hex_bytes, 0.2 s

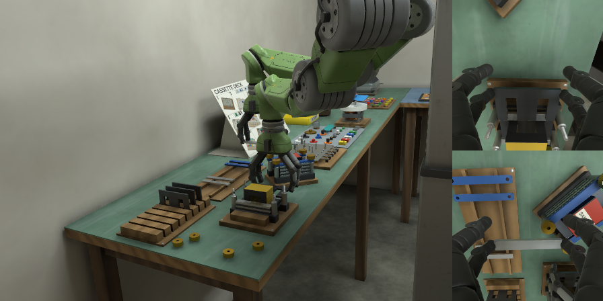R 86 335 1241, 0 100 0, 86 0 -50, 91, tips 18 -54 147, 18 54 147, -18 54 147, -18 -54 147. L 108 407 1039, 0 100 0, 87 0 -50, 90, tips 18 53 147, 18 -53 147, -18 -54 147, -18 54 147. Base. Camera 464, -2 28 96, 100 7 0

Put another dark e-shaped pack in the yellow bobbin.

804801800800800800466800800800800800800800800800800800800752800817800800800491800800800800800800800800800800800800800800800
